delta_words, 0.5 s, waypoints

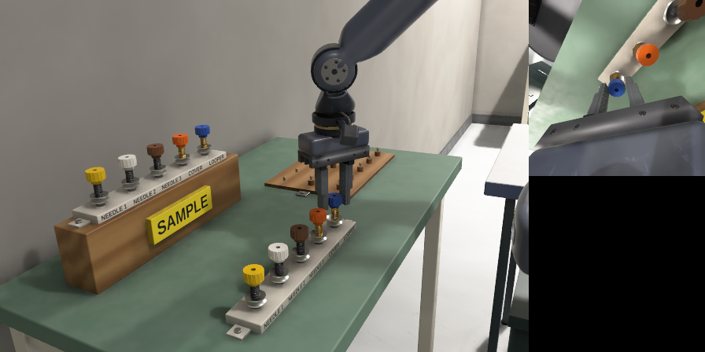R 101 345 803, 0 100 0, -90 0 -43, 33. Base. Camera 410, -2 35 94, 100 5 0

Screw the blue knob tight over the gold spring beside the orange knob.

R right 0 tipaway 0 close 14 B500500500
